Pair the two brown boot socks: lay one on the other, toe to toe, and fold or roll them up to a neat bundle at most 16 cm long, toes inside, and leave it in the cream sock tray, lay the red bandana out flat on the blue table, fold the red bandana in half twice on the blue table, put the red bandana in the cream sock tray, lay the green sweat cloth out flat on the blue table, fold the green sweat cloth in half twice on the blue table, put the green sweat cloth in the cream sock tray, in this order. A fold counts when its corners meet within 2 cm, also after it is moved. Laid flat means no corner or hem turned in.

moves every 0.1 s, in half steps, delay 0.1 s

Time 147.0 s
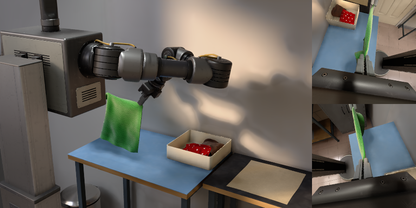C519 R479639659450579536559500581002e551585583 L437639689550579464441500419003e346579736

L501498497 B500500510
hold
L502498499
hold
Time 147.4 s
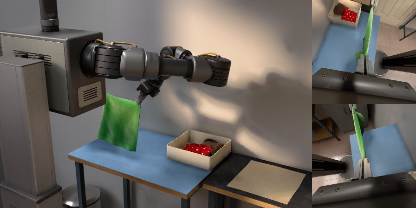C519 R478639661449579535557500582002e552585589 L434639690551579465444500417003e341579734

hold
hold
hold
hold
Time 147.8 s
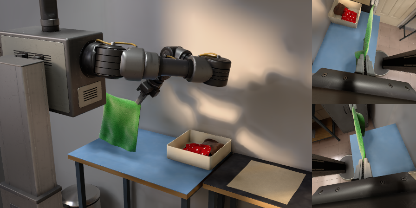C519 R478639661449579535557500582002e552585589 L435639690551579465443500418003e341579734

hold
hold
hold
hold
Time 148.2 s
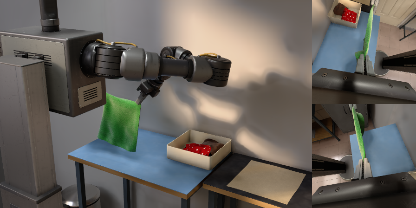C519 R478639661449579535557500582002e552585589 L435639690551579465443500418003e341579734

hold
hold
hold
hold
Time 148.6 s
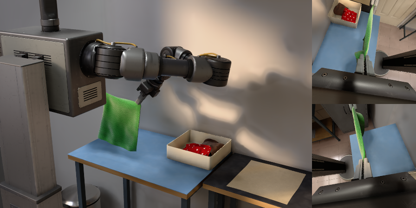C519 R478639661449579535557500582002e552585589 L435639690551579465443500418003e341579734

hold
hold
hold
R488504486494496502500 L488504486494504502500
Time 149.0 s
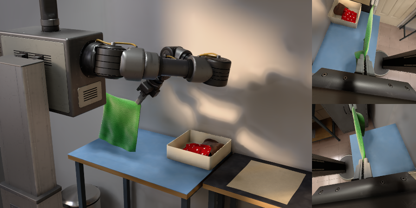C519 R478639661449579535557500582002e552585589 L435639690551579465443500418003e341579734

R472508470490492506500 L472508470490508506500
R456514451484484509500 L455514454485514511500
R441518438479480511500 L441518438479520513500
R430520427473476513500 L430520427474524515500
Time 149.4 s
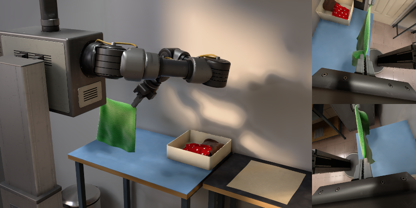C519 R471641654443579524550510586002e551586590 L428641683544578455438490422003e340581734

R426522422472474516500 L426522422470524517500
R427526420472474516500 L426526422470524517500e496524495
R432532426473476513500 L430532427475524517500
R447554446479484507500 L445554447485516515500
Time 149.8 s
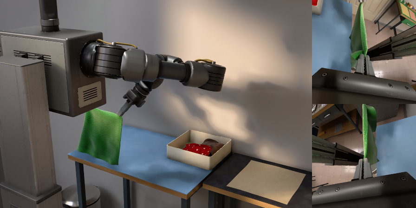C519 R456646638433574498533532589002e548592596 L413646667526571435428468438003e337586733

R467580468487494501500e474552522 L463578470496506512500
R485596491495500493500 L482594493506500510500
R499598507501504491500 L495598509512496508500
R510594524502506488500 L508594525516494506500
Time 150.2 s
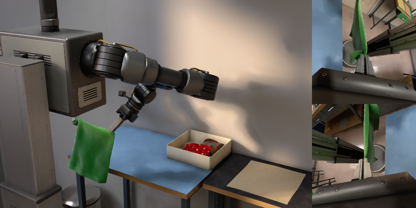C519 R450663632434574489529539588002e543603600 L407663662517572432429461441003e339595731

R521590539502506488500 L519588540515494505500
R533576553502504488500 L531574554513496505500e539516499
R543566567500502489500 L539564566511498506500
R547556571500502489500 L544556573510498504500
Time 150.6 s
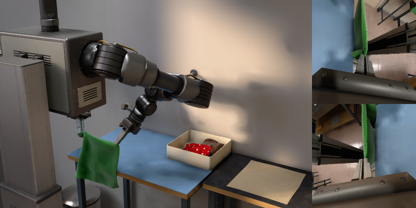C519 R454680641439578492534536587002e539611603 L411680671516578440432464436003e344602729

R547552571500502489500 L545552572510498502500
R547544571502504490500 L545544572512498502500
R548540573502504490500e478490546 L546538574512498502500
R550534572502504490500 L546534574511496500500
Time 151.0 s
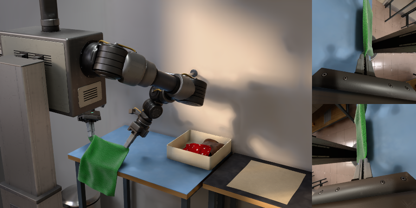C519 R464691656443582493538533586002e534612611 L421691686515583446434468433003e355604729

R551530570504504490500 L547530571508496499500
R551526570504504490500 L545526572508496499500
R551524570504504490500 L545524572510496498500
R550522568504504490500 L545522572510496498500e555494492
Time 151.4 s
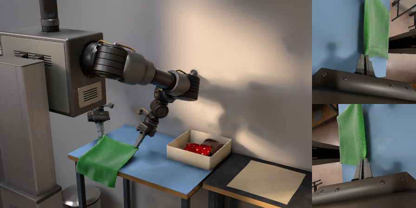C519 R474697671448586496542529586002e529610620 L431697701517585451435472429003e366605728

R550522568506506489500 L545522572510496498500e560494488
R550522568506506489500 L545520572510496498500e563498484
R548522562504504490500 L543520567510496498500e563502480
R539516551502504490500 L533516553508496499500
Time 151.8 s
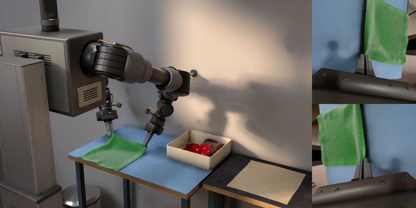C519 R484702686454589501546523586002e520608630 L441701716519588456436477426003e378604725

R529510538503504492500 L523510540
R516506517 L511506521
hold
L498500501
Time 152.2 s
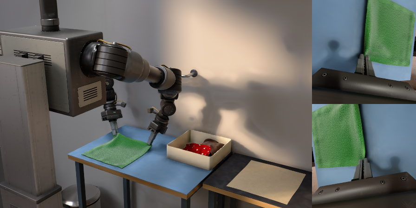C519 R489704693457590504548519585002e513607637 L445704723520589459437479425003e388605722

hold
R501500497
R501500497499500498540 L496500502502500499540
R501500497499500498540 L496500500502500499540
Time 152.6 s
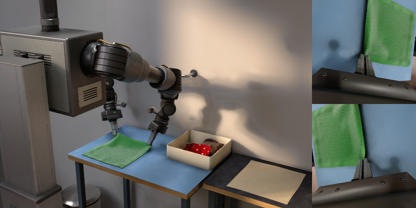C519 R489703693457590504548519585002e512607637 L445704723520589459437480425003e388605721

R502500495499500498540 L496498500501498502540
R499500498500500500534 L499498498500500500533
L502500499500500500500
hold
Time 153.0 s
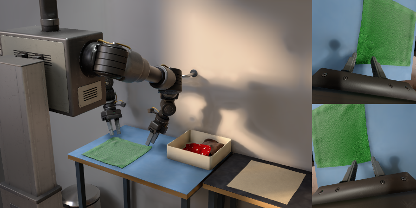C519 R490704692458591504548519585042e513607637 L445703723521589460437480425046e387605722

R499496498 L499496498
R505482496 L494482502
R508464492499500498500 L489464505503500501500
R496446480497498493500 L478446490509500507500
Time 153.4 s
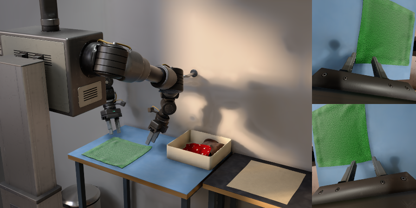C519 R490701692458591504548519585046e514607636 L444701724520589460438480424046e387604723

R480440463496496486500 L468440466516500513500
R456458442497498477500 L456458436524498516500
R439488428499500472500e530498472 L450486417530494514500e454490515
R436520429503504471500 L453520414529492507500e471514503
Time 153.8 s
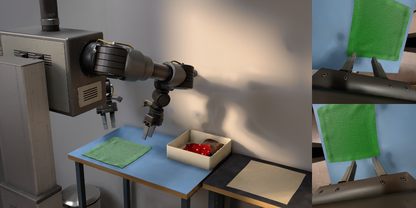C519 R484692683470595501550515586046e524601630 L437692715512596473440486421046e376597729

R444540439506506474500 L460540426525492503500
R457544455507506482500 L473544446518494501500
R471532473506504489500 L483534466513496499500
R488518486501502493500 L492518482
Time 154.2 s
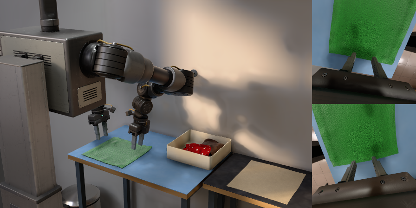C519 R474699672486599507555502584046e524607627 L430699701512599490445498417046e371602728

R496506495501500497500
hold
hold
R503512503500502500500 L501512508501502502500
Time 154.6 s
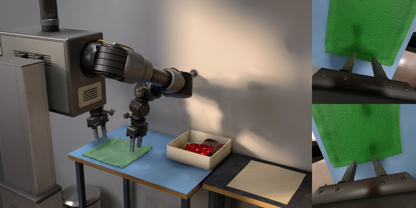C519 R473701670488599508555500584046e523609627 L429700700512599492445500416046e371604728

R505524507 L501524513
R503534507500502500500 L501534513500504500500
R503536507500502500500 L500538511
R502534504 L499534507
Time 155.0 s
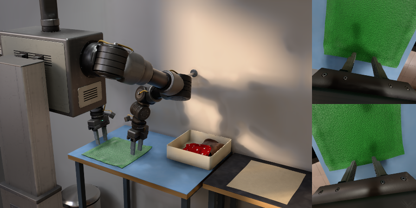C519 R474706672489599508556500583046e522611627 L429706702511599492444500417046e371606727

R500528500 L499528503
R502516499 L499516498
L500506500502500499497
L500506500500500500509
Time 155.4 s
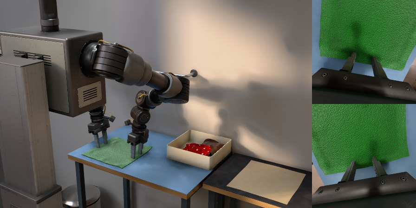C519 R474710672489599508556500583046e520614627 L429710702512599492443500417046e372609725

hold
hold
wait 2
R502504499500500500497 L500504500500500500497
hold
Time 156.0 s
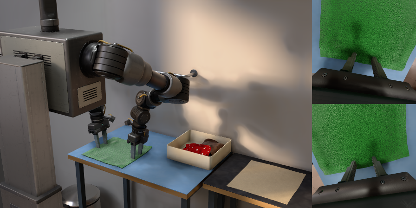C519 R474710672489599508556500583046e520614627 L429710702512599492443500418045e372609725

hold
R500504500500500500497 L500504500500500500497
hold
R500504500498500501497 L500504500500500500497
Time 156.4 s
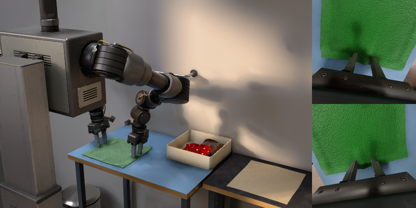C519 R474710672489599508556500583041e520614627 L429710702512599492443500418040e372609725

hold
R502504499500500500497 L500504500500500500497
hold
R501506497500500500497 L500504500500500500497
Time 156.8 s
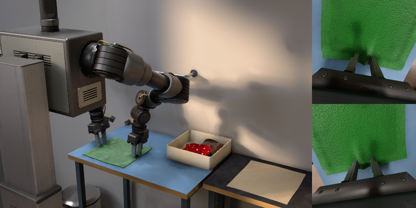C519 R474710672488599508556500583035e520614627 L429710702512599493443501418034e372609725

R502506499500500500493 L500504500498500501493
hold
R500504500500500500493 L499504503500500500493
hold
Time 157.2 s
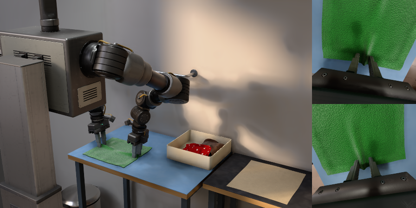C519 R474710672488599508556500583028e520614627 L429710702511599492443500418027e372609725

R500504500500500500493 L498504501500500500493
hold
R502504499500500500495 L500504500500500500495
R500502500 L501500502
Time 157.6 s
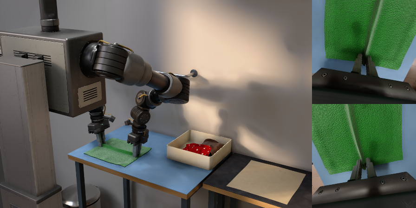C519 R474710672489599508556500583015e520614627 L429710702512599492443500418014e371609725

R502486504503500501497 L502486504499498498497
R502466510508498503500 L502466506500494494500
R505440522513496505497e531464491 L501440508499490487497e465464521
R504420531518492506500e537452491 L502422510498486486500
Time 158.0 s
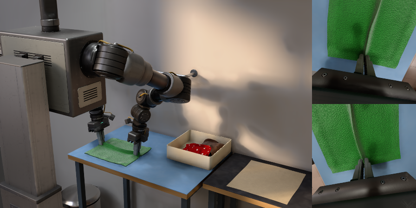C519 R474707673488599510556498583006e522613626 L429707703514599492445501417005e370608726

R508412544520486507500e534448494 L501414513499480483500
R512416556519480505500 L497416514500474480504
R519420570521474504500 L496420517502468480500
R518430575523472503504 L499430518502466480500
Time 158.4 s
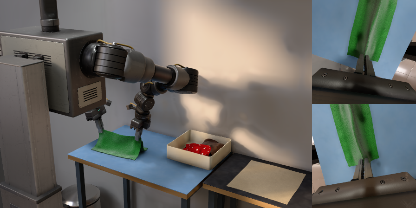C519 R476690682482596522548489587004e529603625 L429690705526596495457507410004e359599731

R518446575523472503500 L501448517505466481500
R517464571522474501500 L500466515506466484500
R513484568520474502500 L501486513508466488500
R513500566519476503500 L503500512507466491500
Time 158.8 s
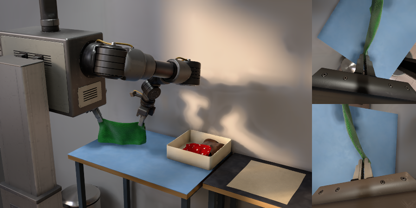C519 R479678697474591532531476592004e530596626 L429678709539592506482515403004e349595732

R512510564519478503500 L505510511508468492500
R511514556519478503500 L506514508508470492500
R509520527516484502500 L505520487509476490500
R508524494515490500500e513514479 L505522465510484487500
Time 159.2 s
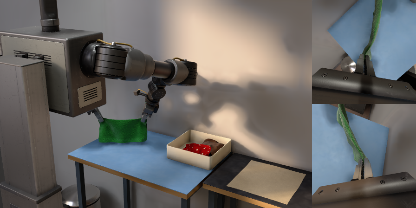C519 R482679710466586539515465592004e527598629 L430679711541589520505520402004e350599731

R505524459513496501500e530522453 L505524444512494486500e502552480
R506526437512500502500e540528435 L504526433514498488500e497562473
R505532429513504501500 L505532429518496490500e510570468
R504538433515506500500 L504538431523490497500e543568469
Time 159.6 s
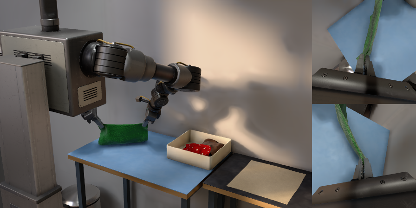C519 R483685704464582545512456589004e532602621 L431684701547583530514527405004e351610727

R504540442518508501500 L504540442525486503500
R505540450520508502500 L503538451527482508500
R504544448520508502500 L502542449528480510500
R503546445518506501500 L500546444524478511500
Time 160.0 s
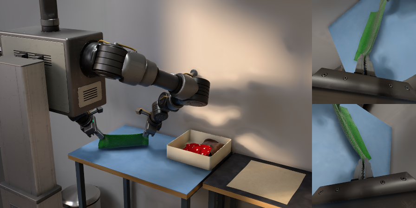C519 R484693692466575556517446583004e537612605 L432693689543576548522543412004e361626717

R503548440513506501500 L503546440519482514500
R507550439509504501500 L500550439511486515500
R505542450 L501540450505492511500
R505530465 L500528463501496508500
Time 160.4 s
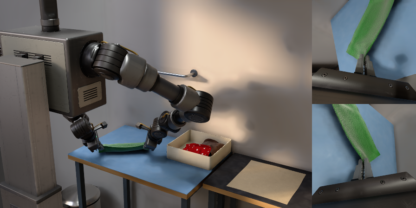C519 R485703680468569564520439576004e538621590 L432703677529573563528556422004e370642700

R501516482 L499516481
hold
hold
R500500500
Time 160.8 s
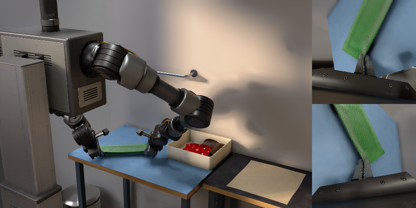C519 R485707675468569565520438576004e537623586 L432707672525573563527558423004e373646695

L500500500
R500500500500500500540 L500500500500500500540
R500500500500500500540 L500500500500500500540
R500498500500500500540 L500500500500500500540
R500498500500500500540 L500500500500500500537
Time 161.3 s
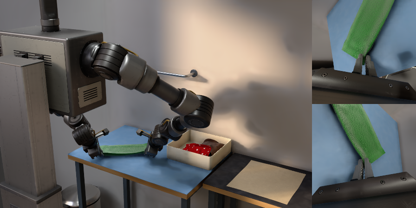C519 R486707675468569565520438576013e537623586 L432707672525573563527557423017e372646695

R500500500500500500527
hold
hold
hold
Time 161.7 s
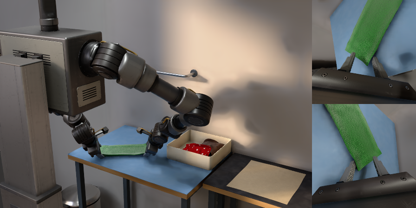C519 R486705677469568566520437575052e538622587 L431705674524572565528559424051e372645695

R495514483 L504512483
R498502475 L503498475494502500500
R503486466494500502500 L499482468494506500500
R503468466491508504500 L502464473494516500500
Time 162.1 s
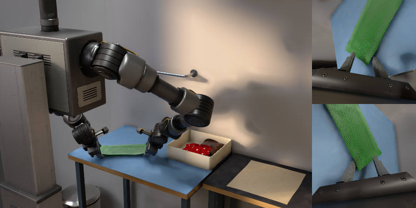C519 R486704676468568566520437575053e538622585 L432705673524572565527559424054e372646695

R495456478487514505500e519468494 L506454489494526502500
R482466493482518510500e510476513 L512466508494534502500
R476476506480522510500 L518478523494540502500
R475484508480522510500 L522484526493542503500
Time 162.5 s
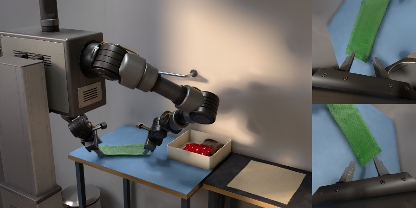C519 R485697670471572563530444578054e541617583 L433697669533575557513556418054e369644698

R479484507482522510500 L523484523493542503500
R479484502482522510500 L522484521494542502500
R477484503482524510500 L524484520494544502500
R478486505482524510500 L524486520493542505500e537402567
